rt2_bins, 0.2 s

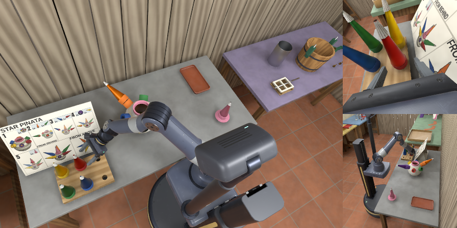R 400 514 97, -12 74 -66, 99 16 0, 76. Base. Camera -103 433 1275, 41 -32 -86, -45 -89 12

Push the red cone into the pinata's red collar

0 123 141 116 128 128 130 78 128 128 128
